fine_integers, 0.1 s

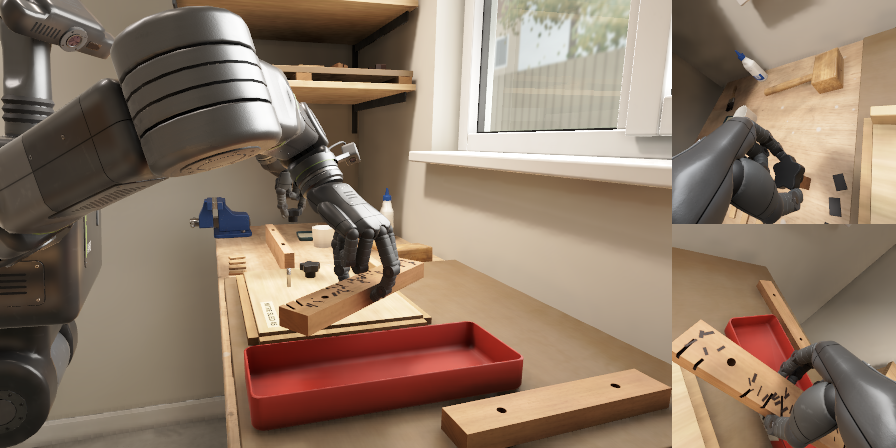R 439 -280 143, 0 0 -100, 50 -86 0, 39, tips 15 19 124, 24 73 126, 6 73 126, -10 42 56, -22 42 51. L 472 190 173, 0 0 -100, -82 -57 0, 22, tips 16 -21 124, 15 -71 125, 7 -45 63, -10 -43 56, -22 -41 51. Base. Camera 203 -804 332, 35 92 -18, 94 -35 0
43866,-27971,14306,30335,8164,-28,3875,1541,1923,12434,2359,7292,12553,615,7304,12554,-1000,4227,5622,-2195,4200,5095,47173,18981,17270,-27832,14502,-24,2217,1551,-2081,12396,1511,-7097,12512,672,-4499,6291,-973,-4335,5575,-2175,-4130,5088,0,0,0

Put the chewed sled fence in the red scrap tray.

43632,-30189,14317,30948,5487,-37,2392,1840,5485,11226,2167,5397,12053,543,5473,11912,-1046,4175,5684,-2145,4158,5121,47164,18982,17229,-27842,14504,-26,718,1657,-3487,12091,1680,-5862,12229,673,-4508,6293,-1024,-4292,5578,-2104,-4046,5176,-5,-17,-5
